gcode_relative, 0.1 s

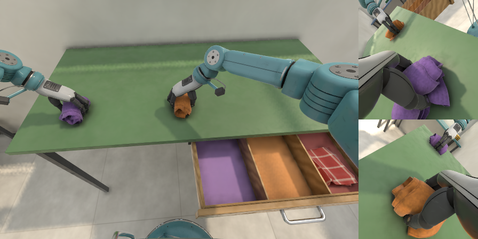R 571 -13 815, 0 0 -100, 0 100 0, 39, tips 15 20 125, 21 73 126, 4 74 125. L 545 392 816, 1 0 -100, -7 100 0, 39, tips 15 -19 125, 21 -72 125, 4 -73 126. Base. Head 0 54. Camera 167 0 1288, 58 0 -81, 0 -100 0

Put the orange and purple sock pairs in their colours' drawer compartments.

T1 G91 G1 X0.0 Y0.0 Z0.0 A0.0 B0.0 C0.0 S29.6
T1 M100 (thumb) 1.0 8.9 -1.9
T1 M100 (index) 0.0 -7.6 -1.0
T1 M100 (middle) 0.0 -5.5 -0.9
T2 G91 G1 X0.0 Y0.0 Z0.0 A0.0 B0.0 C0.0 S31.9
T2 M100 (thumb) -0.1 1.2 0.1
T2 M100 (middle) 0.0 2.4 0.1
